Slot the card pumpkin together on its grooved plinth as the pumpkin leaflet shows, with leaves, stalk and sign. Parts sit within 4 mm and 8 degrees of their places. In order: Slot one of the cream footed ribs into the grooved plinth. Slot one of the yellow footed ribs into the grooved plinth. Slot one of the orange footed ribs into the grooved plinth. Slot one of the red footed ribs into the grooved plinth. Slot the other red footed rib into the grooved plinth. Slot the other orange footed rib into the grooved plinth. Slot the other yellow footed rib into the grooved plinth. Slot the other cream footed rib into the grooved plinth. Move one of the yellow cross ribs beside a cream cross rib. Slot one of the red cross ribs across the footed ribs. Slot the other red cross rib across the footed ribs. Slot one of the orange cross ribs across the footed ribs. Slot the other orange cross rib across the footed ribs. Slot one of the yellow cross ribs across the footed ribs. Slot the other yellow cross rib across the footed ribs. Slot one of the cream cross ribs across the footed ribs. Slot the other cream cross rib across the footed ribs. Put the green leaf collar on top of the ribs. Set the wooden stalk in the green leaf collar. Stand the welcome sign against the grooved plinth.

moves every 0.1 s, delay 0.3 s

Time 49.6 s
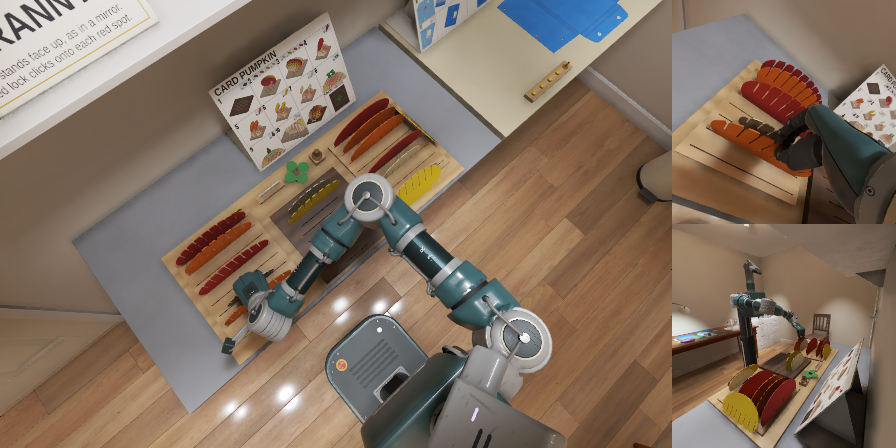C573 R446737273500600500434500575001t515538625i524555625m507553626r490540566l479539560e519666312

R501491499t502514494i498496497m499493496l501500497
R503481500i499495498e502486504
R512474507502500502500m500492496r500500497l501501497
R523473516503500502500t501512496i499494498
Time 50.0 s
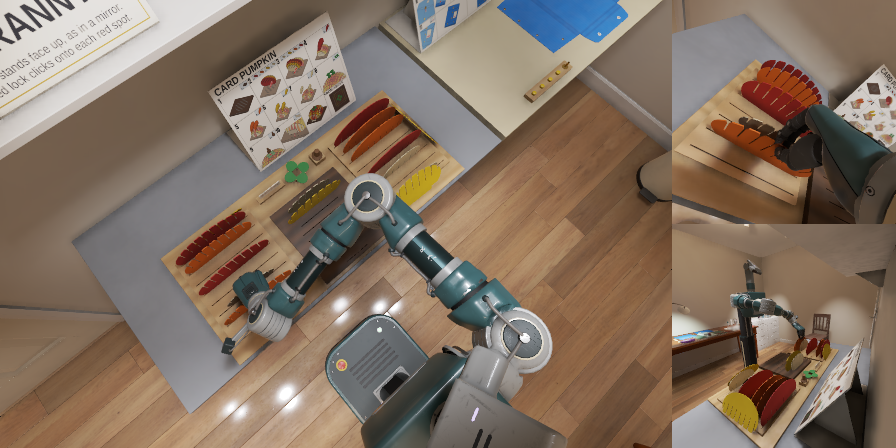C573 R446737273500600500434500575000t515540624i524553625m506552626r490540564l479539559e519666312

R534477525503500503500r499500497l500500498
R541483530504500504500r499500497l500500498e544487527
R544488533506500506500e548488525
R544492533507500508500m498493497r500501497l500501498e552489523
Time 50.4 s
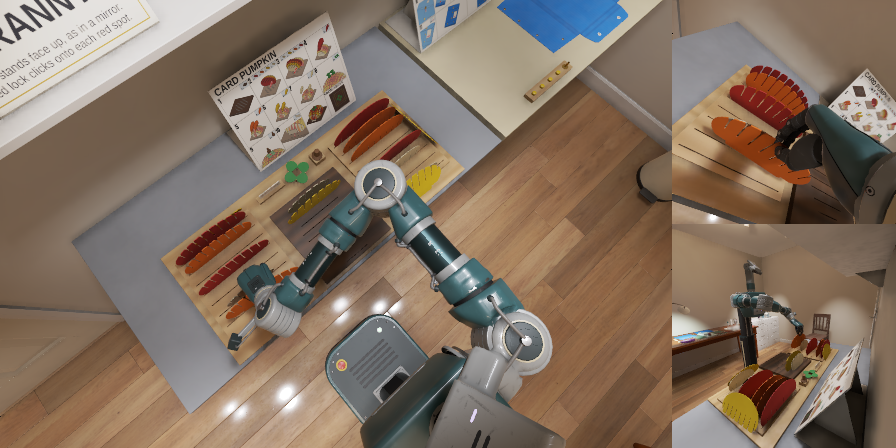C573 R452727278497600502434496575000t516540624i524553625m507552625r491540561l480540555e523660317

R543496534508500509500
R542500535510499510500
R541506536512499512500r500501499l500501499
R541512536512500513500e560511506
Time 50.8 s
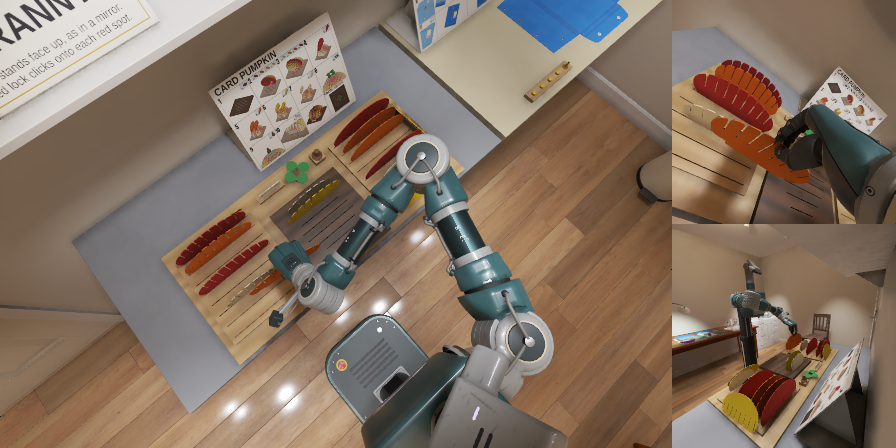C573 R469723292487599510435484574000t515540624i524553625m507552625r490541558l479540553e542655327

R540516535512500514500e566519501
R538517534513499515500r500501499l500501499e575531493
R537519532513499514500e573534486
R535518530513499513500e563526482
